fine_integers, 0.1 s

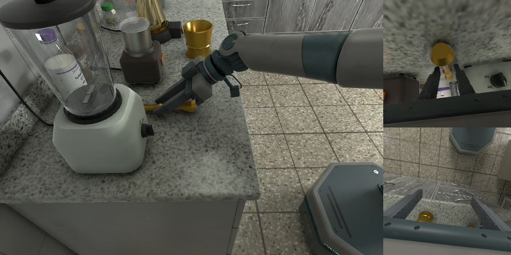R 554 -237 270, 0 0 -100, 0 100 0, 128. L 934 -23 19, 79 1 -62, -1 100 0, 37. Camera 819 467 459, 4 -68 -73, -100 -1 -5
55440,-23741,27048,3,-31403,-30,12800,93374,-2316,1868,-61,22337,45,3679

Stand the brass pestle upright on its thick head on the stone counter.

55438,-23753,27042,0,-31412,-15,12800,93220,-2175,1924,-60,22339,48,3679
